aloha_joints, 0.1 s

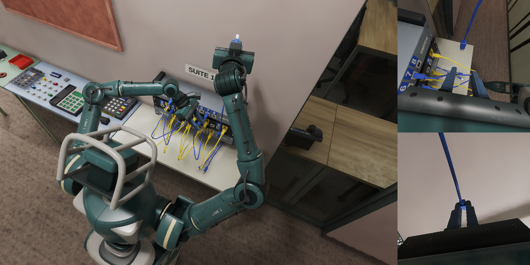R joints 153 35 -95 71 92 -61 30, 509 -183 1512, 96 25 -12, -25 97 -1, 12. L joints 125 15 -103 81 145 -57 146, 454 -101 1117, -1 -64 -76, -100 2 0, 34. Torso joints 309. Base. Camera -128 -345 1929, 54 23 -81, 44 -90 4
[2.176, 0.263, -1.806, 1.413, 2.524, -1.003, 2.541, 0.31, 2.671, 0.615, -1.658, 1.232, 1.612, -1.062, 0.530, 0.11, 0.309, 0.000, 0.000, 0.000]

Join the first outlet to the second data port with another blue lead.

[2.175, 0.262, -1.806, 1.412, 2.524, -1.003, 2.540, 0.31, 2.685, 0.605, -1.675, 1.239, 1.580, -1.077, 0.571, 0.00, 0.309, 0.000, 0.000, 0.000]
